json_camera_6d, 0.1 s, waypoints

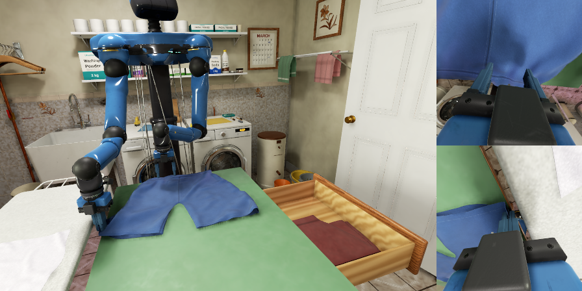R -416 285 784, 4 95 32, -100 6 -2, 3. L -259 142 1105, 5 96 29, -97 11 -20, 68. Base. Camera 697, -4 -95 -32
{"right": {"position": [-0.416, 0.285, 0.784], "rotation": [0.041, 0.316, -0.948, -0.998, 0.056, -0.025], "gripper": 0.003}, "left": {"position": [-0.259, 0.142, 1.105], "rotation": [0.218, 0.275, -0.936, -0.975, 0.106, -0.195], "gripper": 0.068}, "base": [0.000, 0.000, 0.000]}

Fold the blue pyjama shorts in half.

{"right": {"position": [-0.415, 0.288, 0.782], "rotation": [0.042, 0.316, -0.948, -0.998, 0.056, -0.025], "gripper": 0.001}, "left": {"position": [-0.259, 0.141, 1.105], "rotation": [0.221, 0.263, -0.939, -0.974, 0.110, -0.199], "gripper": 0.068}, "base": [0.001, 0.000, 0.000]}
